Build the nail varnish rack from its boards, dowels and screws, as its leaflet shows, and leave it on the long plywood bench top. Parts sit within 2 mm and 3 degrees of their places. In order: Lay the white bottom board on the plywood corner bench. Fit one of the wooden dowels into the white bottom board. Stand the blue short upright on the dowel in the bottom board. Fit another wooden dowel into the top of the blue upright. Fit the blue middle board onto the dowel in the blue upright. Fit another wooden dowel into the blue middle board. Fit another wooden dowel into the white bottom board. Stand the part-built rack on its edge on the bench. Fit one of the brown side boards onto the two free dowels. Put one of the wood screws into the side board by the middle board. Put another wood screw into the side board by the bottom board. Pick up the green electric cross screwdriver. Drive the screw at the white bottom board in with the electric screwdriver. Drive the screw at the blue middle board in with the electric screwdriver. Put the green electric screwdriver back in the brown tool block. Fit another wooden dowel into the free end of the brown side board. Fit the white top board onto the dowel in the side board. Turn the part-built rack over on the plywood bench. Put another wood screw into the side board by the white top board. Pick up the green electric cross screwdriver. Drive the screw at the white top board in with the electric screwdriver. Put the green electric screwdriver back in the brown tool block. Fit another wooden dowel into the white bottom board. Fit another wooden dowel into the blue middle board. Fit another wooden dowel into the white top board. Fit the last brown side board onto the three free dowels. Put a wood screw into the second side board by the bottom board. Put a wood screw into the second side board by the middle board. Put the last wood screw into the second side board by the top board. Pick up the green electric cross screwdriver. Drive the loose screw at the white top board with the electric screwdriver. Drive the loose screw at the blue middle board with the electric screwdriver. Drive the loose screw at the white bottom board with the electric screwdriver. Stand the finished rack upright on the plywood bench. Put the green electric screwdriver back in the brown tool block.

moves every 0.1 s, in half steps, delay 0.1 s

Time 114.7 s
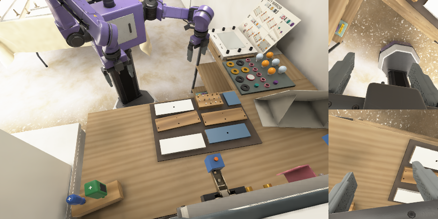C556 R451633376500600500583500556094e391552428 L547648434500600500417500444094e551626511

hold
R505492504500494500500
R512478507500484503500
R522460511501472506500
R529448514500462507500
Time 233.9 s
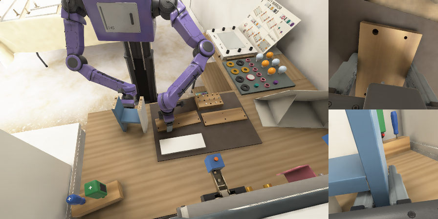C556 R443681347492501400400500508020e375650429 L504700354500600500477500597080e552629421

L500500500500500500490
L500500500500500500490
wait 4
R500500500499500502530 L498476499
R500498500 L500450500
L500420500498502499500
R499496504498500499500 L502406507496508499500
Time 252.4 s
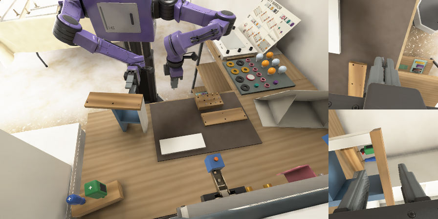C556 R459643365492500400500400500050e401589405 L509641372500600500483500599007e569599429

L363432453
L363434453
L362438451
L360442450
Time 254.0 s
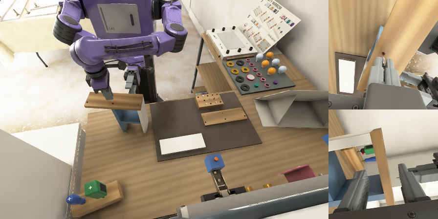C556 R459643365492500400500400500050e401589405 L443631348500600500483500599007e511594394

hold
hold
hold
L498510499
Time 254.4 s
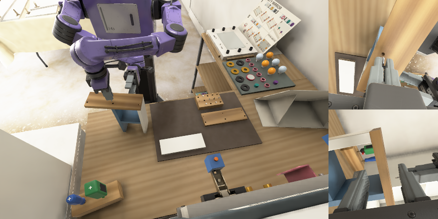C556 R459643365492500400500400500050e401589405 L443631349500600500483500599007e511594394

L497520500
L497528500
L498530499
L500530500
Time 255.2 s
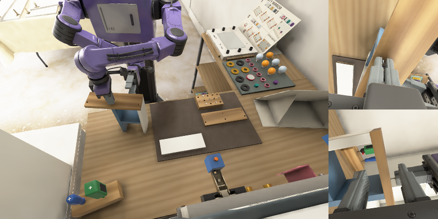C556 R459643365492500400500400500050e401589405 L443638348500600500484500599007e512598394

hold
L500500500500500500513
hold
hold
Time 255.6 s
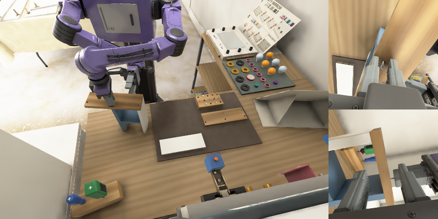C556 R459643365492500400500400500050e401589405 L443639348500600500483500599020e512598394

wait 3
L499496502
L499476502
L503454502
L515432506
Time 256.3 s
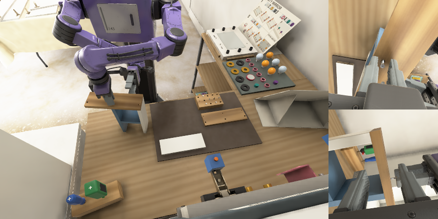C556 R459643365492500400500400500050e401589405 L443637349500600500483500599020e511598394

L533424512
L565438526
L593460539
L620490550
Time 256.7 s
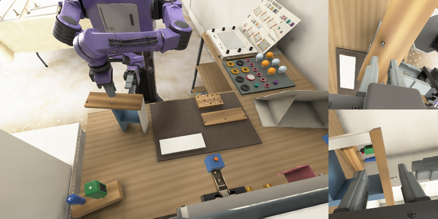C556 R459643365492500400500400500050e401589405 L449625351500600500484500599020e516591395

L635510556
L643526559
L643534559
L640540560
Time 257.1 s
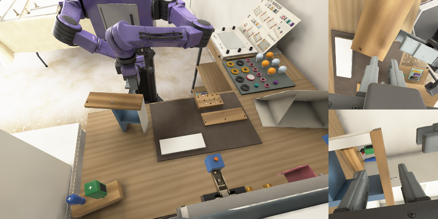C556 R459643365492500400500400500050e401589405 L471627360499600499484501599020e538593401

L638546559
L638550559
L638552559
L638556559
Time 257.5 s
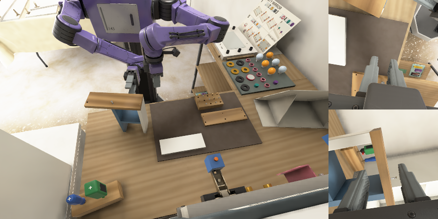C556 R459643365492500400500400500050e401589405 L495634370499600499483500599020e559598416

L638558559
L637560557
L632560557
L631564555
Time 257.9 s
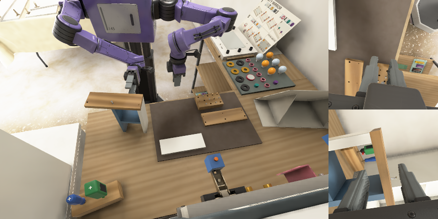C556 R459643365492500400500400500050e401589405 L518644380500600500484500599020e574599438

L629568554
L628574553
L623578552e507466605
L617588550
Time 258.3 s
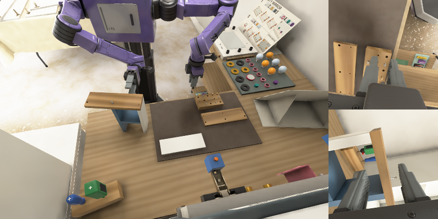C556 R459643365492500400500400500050e401589405 L539656389500600500484500599020e579595460

L606596545
L584602535
L558600523
L530588513
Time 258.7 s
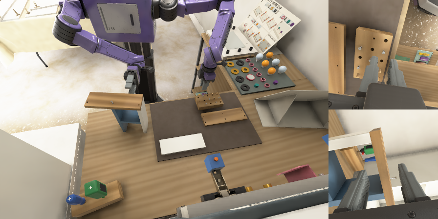C556 R459643365492500400500400500050e401589405 L556672396500600500484500599020e579590472

L514568505
L503542502
hold
hold
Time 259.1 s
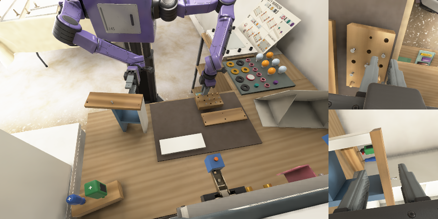C556 R459643365492500400500400500050e401589405 L559683397500600500484500599020e580592471

hold
hold
L498518499
L498538499
L498550499
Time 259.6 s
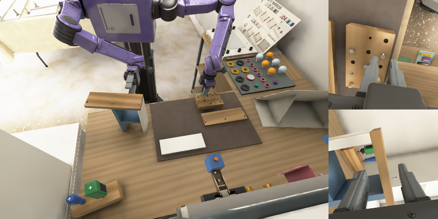C556 R459643365492500400500400500050e401589405 L559684397500600500483500599020e580592470

L500546500
L500530500
hold
hold
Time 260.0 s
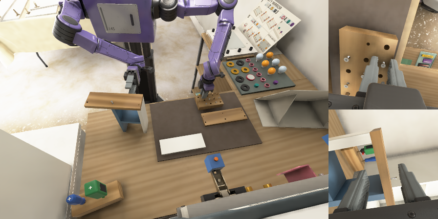C556 R459643365492500400500400500050e401589405 L559692397500600500483500599020e580594467

hold
L500500500500500500480
hold
L500500500
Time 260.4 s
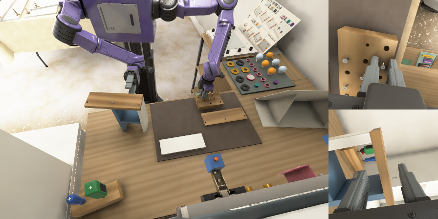C556 R459643365492500400500400500050e401589405 L559692397500600500483500599007e580594467

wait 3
L500476500
L498450499
L497424498e498478526
L491410496
